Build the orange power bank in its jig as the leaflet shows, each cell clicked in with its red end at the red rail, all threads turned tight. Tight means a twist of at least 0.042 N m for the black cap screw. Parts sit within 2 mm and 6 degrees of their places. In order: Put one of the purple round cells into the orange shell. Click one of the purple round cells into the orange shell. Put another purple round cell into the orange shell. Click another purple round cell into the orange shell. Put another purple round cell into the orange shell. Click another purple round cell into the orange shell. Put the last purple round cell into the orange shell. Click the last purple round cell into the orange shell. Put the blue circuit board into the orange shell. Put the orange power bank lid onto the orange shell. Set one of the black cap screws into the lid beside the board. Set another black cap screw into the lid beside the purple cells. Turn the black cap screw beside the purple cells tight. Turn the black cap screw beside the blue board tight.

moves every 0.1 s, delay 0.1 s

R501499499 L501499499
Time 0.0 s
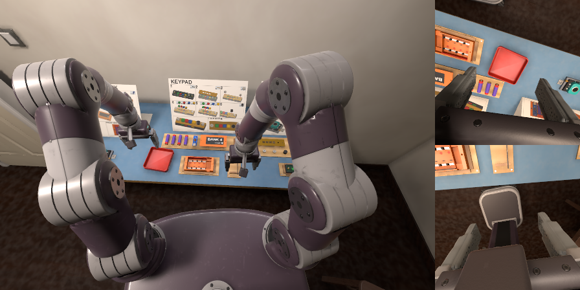C558 R520669328501600499600500507094e530548301 L424662349500600499400500494094e436553305

B504496498
B512487495
B522476490
B530468486
R505502504 L505500504 B532465486
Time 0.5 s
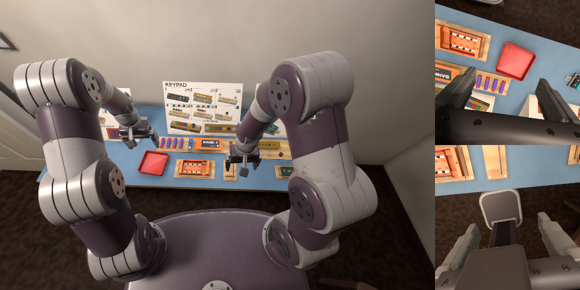C558 R522668329501600500600499507094e531548301 L425662350501600500400501494094e437554305

B529468487
B521477490
B510489495
hold
hold
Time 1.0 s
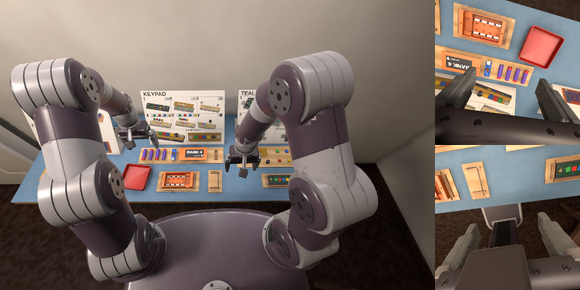C558 R519669326500600499600500507094e528548298 L423662347500600499400500494094e434553302

hold
hold
hold
hold
hold
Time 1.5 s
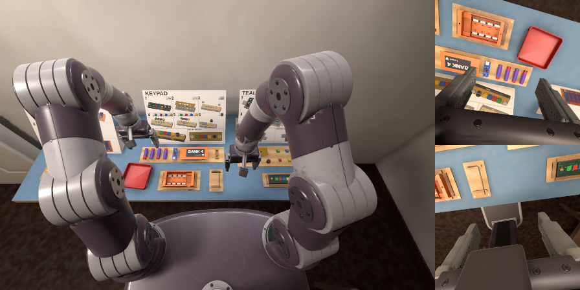C558 R520669328500600499600500507094e530548300 L424663349500600499400500494094e436554304

hold
hold
hold
R501503500e500504501 L501503500e500504501
R501510500e500510500 L501509499e500511500
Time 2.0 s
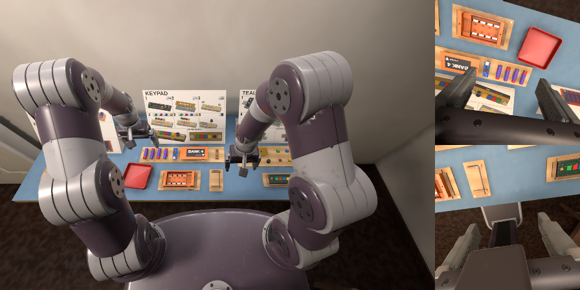C558 R520669328501600499600499507094e530548301 L424663349500600499400500494094e436553305

R501517499e500518500 L501516499e500518500
R500522498e499522501 L500522499e500522502
R500525499e498524504 L500526499e499524503
R500524499e499524504 L500524499e499523502
R501521499e500521500 L501520499e500521500
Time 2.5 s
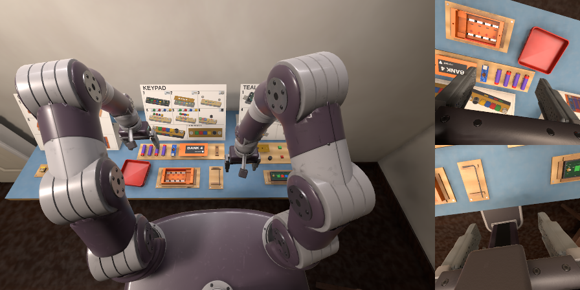C558 R520671328501600499600499507094e530548302 L424664349500600499400500494094e436553306

R501520499e500521500 L501519498e500521500
R501520499e500521500 L501520498e500521500
R500519499e500520499 L500519499e500521500
R500518500e500520499 L500519500e500521500
R500517500e501519498 L501517500e500520499
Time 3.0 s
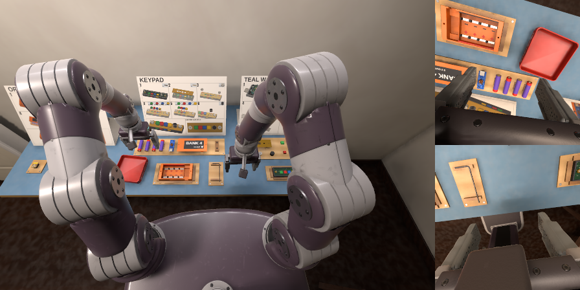C558 R520670328501600499600500507094e530548302 L424664349500600499400500494094e436553306

R501513499e502516496 L501513499e501517497
R501506498e501508497
hold
hold
hold
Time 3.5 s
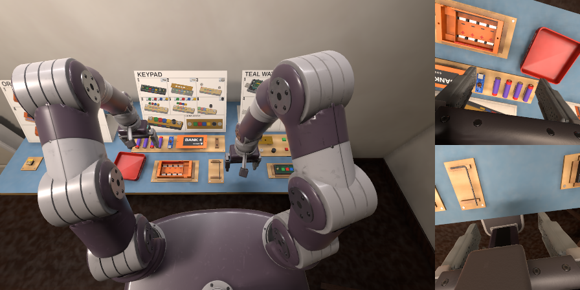C558 R520669328501600499600500507094e530548301 L424662349500600499400500494094e436553305

hold
R511499502 L495504505500489500500
R522499505 L488509512500477500500
R533500508 L483515519500469500500
R541500508 L479519524501465500488
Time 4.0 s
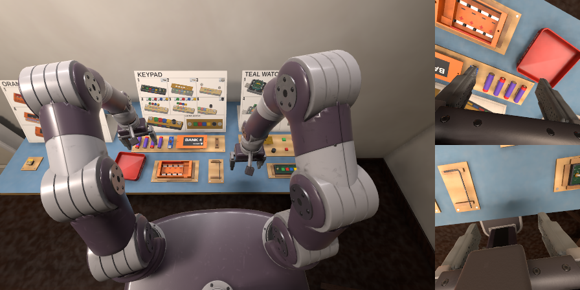C558 R527669330500600499600500507094e533548302 L420665353500600499404500471094e434556308

R546500505 L477520526501463501500
R545500502501500499500 L477520525501462501500
R537499499 L478521525501462500500
R527499497 L477523524501462500500
R515499498 L478525524501463501500
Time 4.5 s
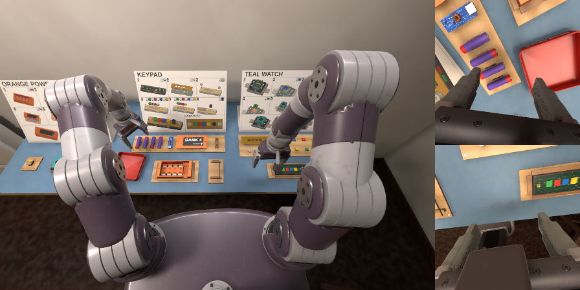C558 R547669332499600500600501507094e546548303 L408677367501600499446499416082e426571318

L480526522501464501500
L485523516501469501500
L491518509502476500500
L497509504502486500500
L500502500
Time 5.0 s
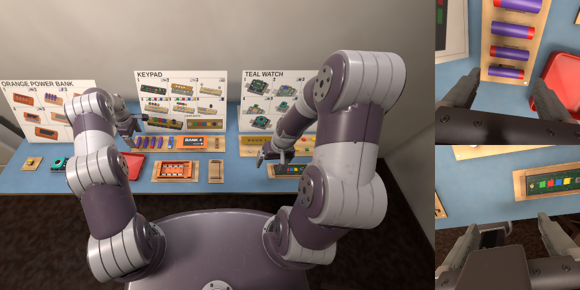C558 R550669332500600500600500507094e548548302 L400689375501600499499499400082e421589325

hold
hold
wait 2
L500498499
L501498499
L501498499
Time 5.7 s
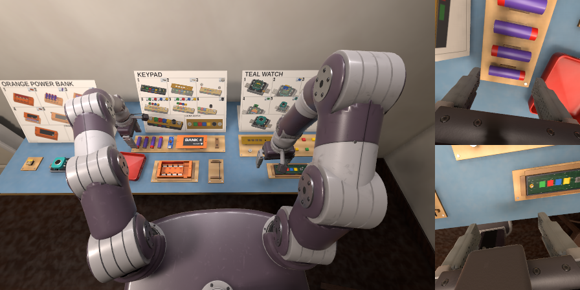C558 R550669332500600500600500507094e548548302 L400689376501600500501500400082e420589325

hold
hold
L500506499
L499513499
L499513500
R501499499 L499510500
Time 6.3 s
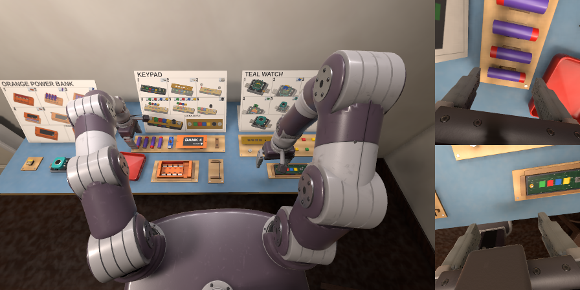C558 R550669332500600500600500507094e548548303 L399692376501600500501500400082e420591326

L500507499500500501500
L500503499
L501500499
hold
hold
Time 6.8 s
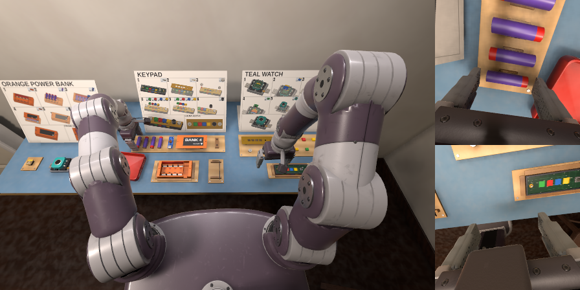C558 R550669332500600500600500507094e548548302 L399695376500600500501500400082e420594326

L500499499500500500478
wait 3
L501499499500500500495
hold
hold
L502491498
L504484496500503500500
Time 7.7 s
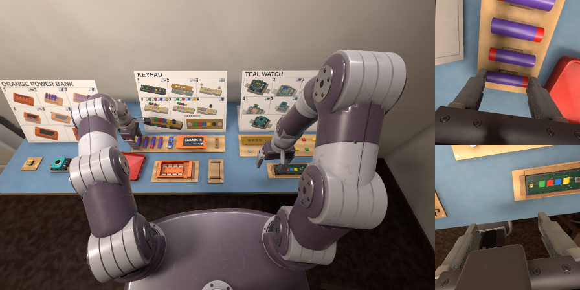C558 R550669332500600500600500507094e548548302 L399695376500600500501500400065e420594326

L510479490500517500500
L516478484500533500500
L520481479500545500500
L522485477499553500500
L523489476499556500500
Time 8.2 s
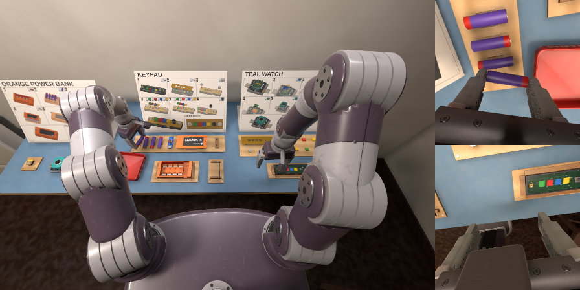C558 R550669332500600500600500507094e548548302 L406686370500600501458500409065e424581322

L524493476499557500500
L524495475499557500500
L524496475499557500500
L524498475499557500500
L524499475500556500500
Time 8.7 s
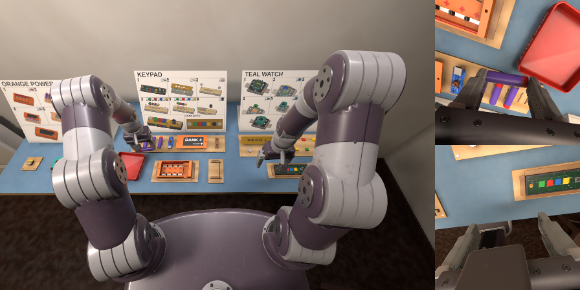C558 R550669332500600500600500507094e548548303 L418683357500600500400500494065e431570317

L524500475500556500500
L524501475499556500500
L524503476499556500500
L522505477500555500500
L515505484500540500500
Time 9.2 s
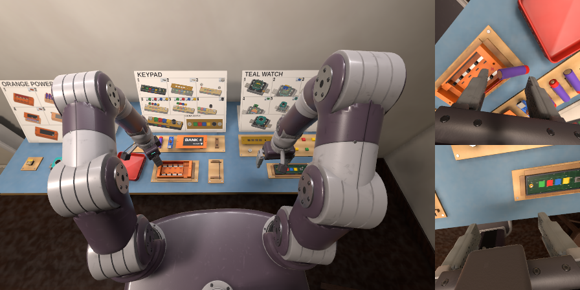C558 R550669332500600500600500507094e548548303 L431684344500600500447500585060e438565313

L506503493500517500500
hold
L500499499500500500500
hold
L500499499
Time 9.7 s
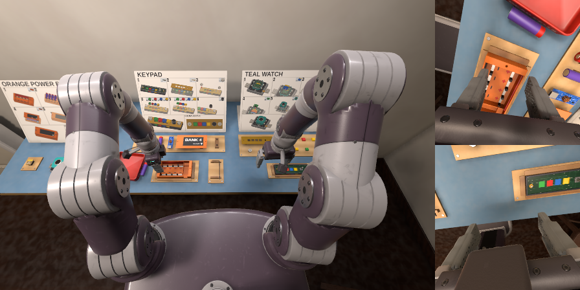C558 R550669332500600500600500507094e548548303 L435685340500600500481500598060e440564313

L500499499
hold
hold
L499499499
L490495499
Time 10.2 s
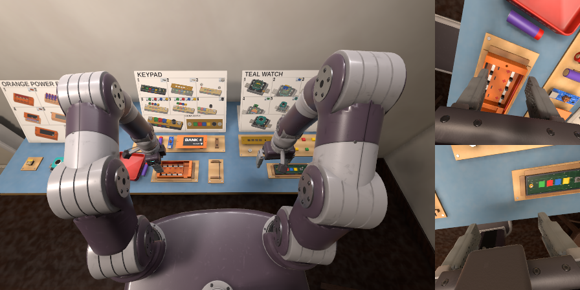C558 R550669332500600500600500507094e548548303 L435685340500600500481500598060e440564313

L479492500500502500500
L466496500500509500500
L457503500500516500523
L462509500500518500500
L474510500500517501500
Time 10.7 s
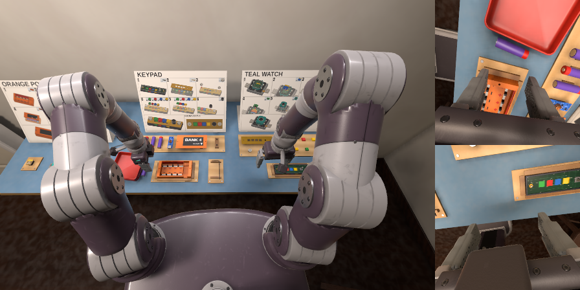C558 R550669332500600500600500507094e548548303 L422684340501600500493500600071e431565311

L487506500500510501500
hold
hold
hold
L500499499
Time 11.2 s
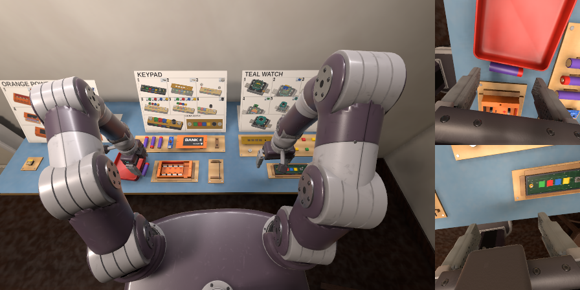C558 R550669332500600500600500507094e548548303 L415687340501600500509500600083e426568312

hold
hold
L501504498
L502510498500501500500
L502514498
L501516498
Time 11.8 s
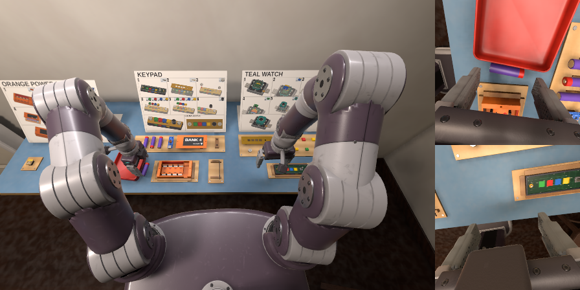C558 R550669332500600500600500507094e548548303 L415689340500600500510500600083e426569313

L501515498
L501512499
L500508499
L500504499
hold
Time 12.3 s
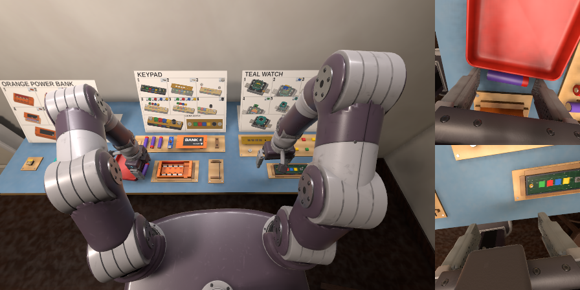C558 R550669332500600500600500507094e548548303 L415697340500600500510500600083e425575316

L501500499
L500500499500500500478
hold
hold
hold
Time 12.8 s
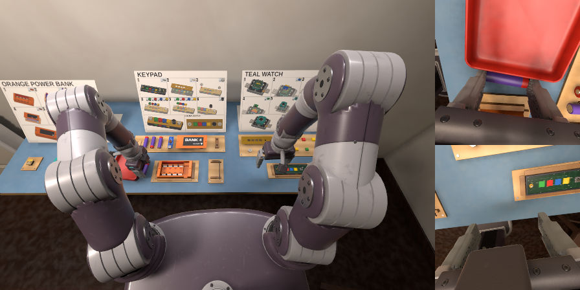C558 R550669332500600500600500507094e548548303 L415697340500600500510500600065e425576316

hold
L500499500500500500495
hold
L501499499
hold
L501497499
L502488499
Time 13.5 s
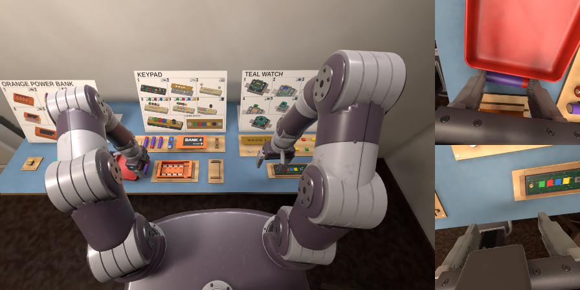C558 R550669332500600500600500507094e548548303 L415697340500600500510500600065e425576316

L505478499
L516471498500498500500
L528470498499496500500
L539479497499495500500
L543491496498495499500
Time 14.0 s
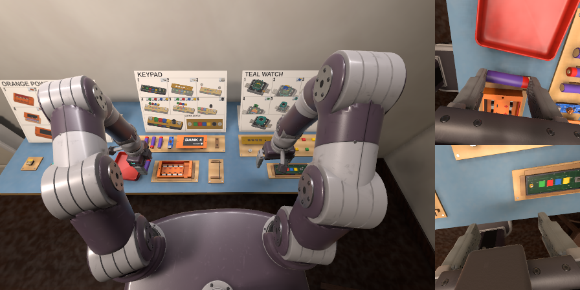C558 R550669332500600500600500507094e548548303 L422686340500600500507500600065e431566312

L534503497498495499500
L522510498499496499500
L511508498
hold
hold
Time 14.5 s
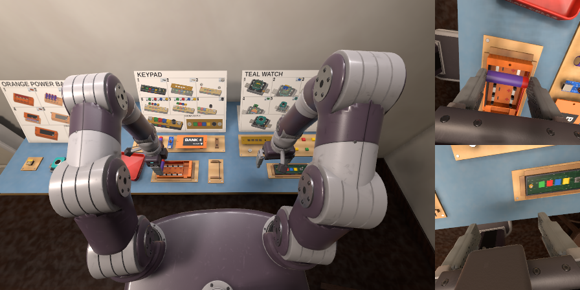C558 R550669332500600500600500507094e547548302 L437687338500600497500503600065e441566313

L500499499
L500500500
L500504500
L501509500500499500500
L501510499
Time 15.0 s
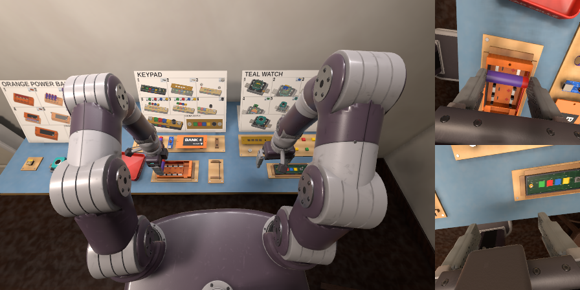C558 R550669332500600500600500507094e548548303 L437688339500600497500503600065e441566314

L500508499
L500505499
L500503499
hold
hold
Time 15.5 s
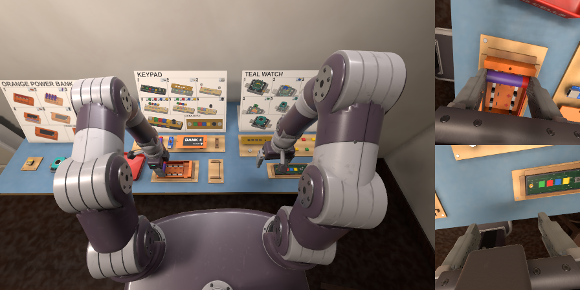C558 R550669332500600500600500507094e548548303 L437692339500600497499503600065e441570316

hold
L500499500500500500510
L500499500500500500507
hold
hold
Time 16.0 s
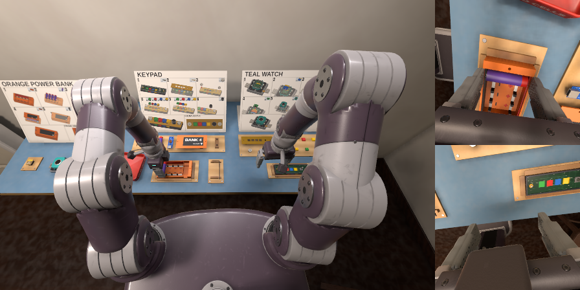C558 R550669332500600500600500507094e548548303 L437692339500600497499503600072e441570316

L500498498
L501494498
L501493498
L502494499
L503496499
hold
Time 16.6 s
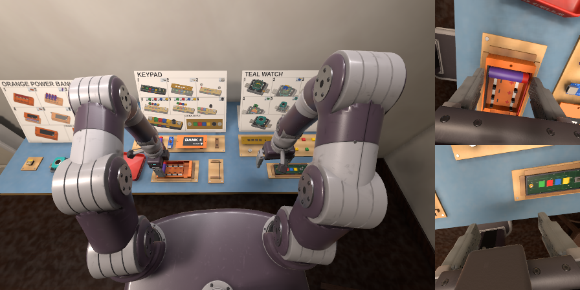C558 R550669332500600500600500507094e548548303 L438690338500600497499503600072e441568315

hold
L500499499500500500469
hold
hold
hold
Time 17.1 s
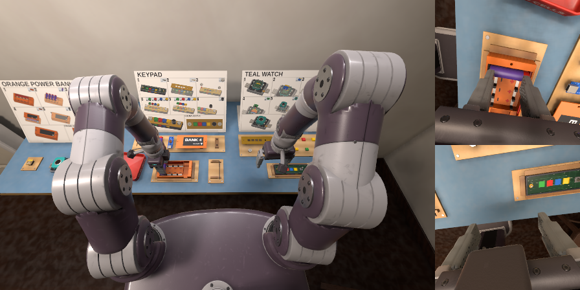C558 R550669332500600500600500507094e548548303 L438690338500600497499503600041e442568315

L500500499
L500503499
L500506500
L500507500
L500506499
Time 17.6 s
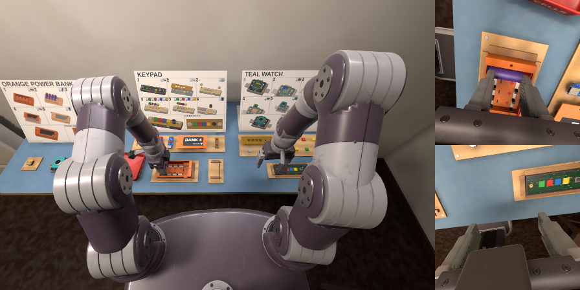C558 R550669332500600500600500507094e548548303 L438692339500600497499503600041e441569316

L500505499
L499505499
L499504499
hold
hold
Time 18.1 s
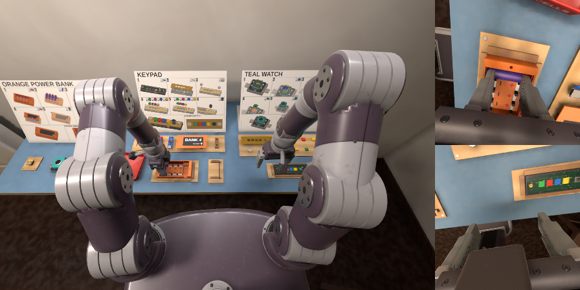C558 R550669332500600500600500507094e547548303 L438693339500600497499503600041e441571317

L497493502
L492483508
L484478519
L477479529500500500540
L472485535501500500540
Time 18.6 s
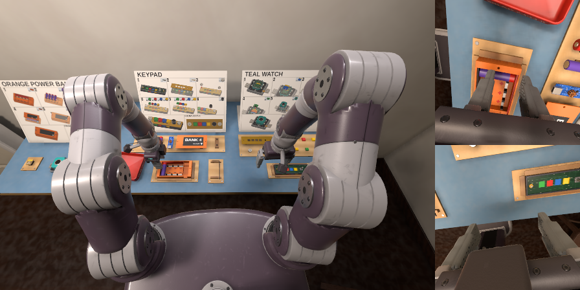C558 R550669332500600500600500507094e547548303 L433686345500600497499503600041e439567315

L470491537501500500540
L469496538501500501540
L470499538501500501540
L471504537502500501518
L472508535
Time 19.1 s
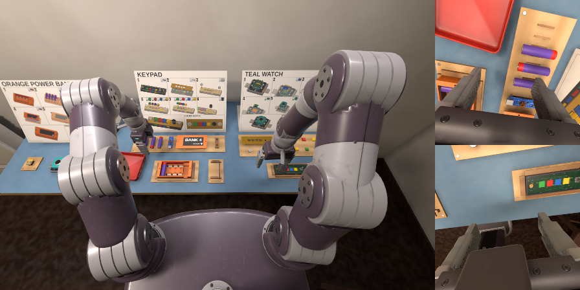C558 R550669332500600500600500507094e548548302 L417683365501600498499502600082e431574320

L478512527
L486513517
L494508507502501500500
L499502501
hold
